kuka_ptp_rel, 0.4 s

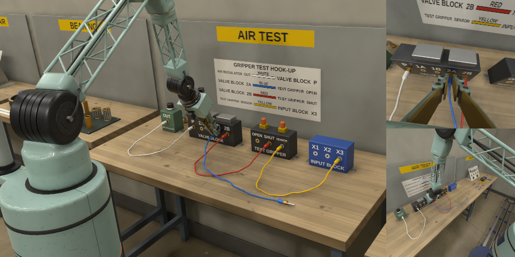R joints -13 59 108 19 -22 -7, 935 160 84, 57 0 -82, -1 -100 -1, 13. Torso joints 321. Base. Camera -595 -1040 909, 70 60 -38, 62 -78 -10

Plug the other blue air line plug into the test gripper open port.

GRIP(25.4)
